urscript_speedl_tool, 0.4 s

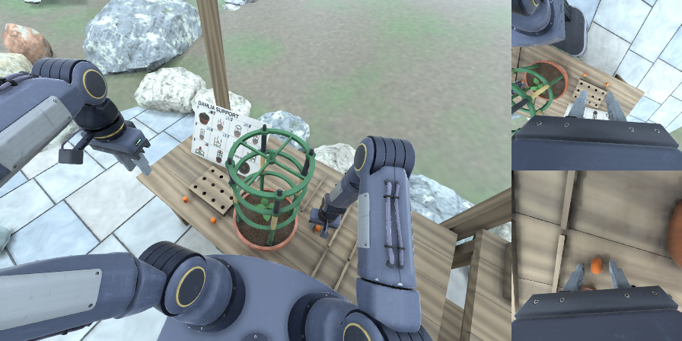R 273 873 321, 0 100 0, -96 0 27, 46. L -288 407 299, 0 100 0, -96 0 28, 36. Base. Camera 901, 0 81 58, 100 0 0

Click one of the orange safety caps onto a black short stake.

speedl(in_tool([0.001, 0.001, 0.013, 0.00, 0.00, 0.01]), a=5) # right
rq_move(148) # right
speedl(in_tool([0.000, 0.000, 0.000, 0.00, 0.00, 0.00]), a=5) # left
rq_move(172) # left
set_base([0.000, 0.000, 0.000])
